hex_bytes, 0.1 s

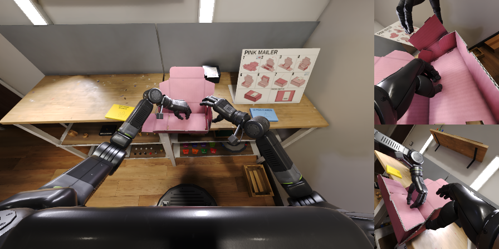R 99 462 385, -45 76 46, -53 -64 55, 85, tips 14 -3 124, 21 97 125, 4 97 125, -13 98 122, -28 98 106. L -17 567 434, 19 98 4, -97 19 -16, 11, tips 14 -34 124, 21 -60 126, 4 -60 125, -13 -61 121, -27 -63 109. Base. Head 0 54. Camera 587, 0 83 56, 100 0 0

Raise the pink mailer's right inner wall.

8077F37F880080080022D8008008008008008008008008008008008008008008007FD806800800800800C42800800800800800800800800800800800800800800800800800800800800
